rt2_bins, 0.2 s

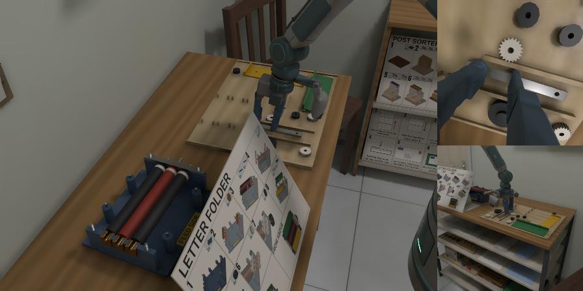R 584 -267 29, 13 0 -99, -99 2 -13, 35. Base. Camera 345 720 816, 29 -70 -65, -93 -36 -3

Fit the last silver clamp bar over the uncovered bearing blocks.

0 136 127 128 128 128 128 155 128 128 128
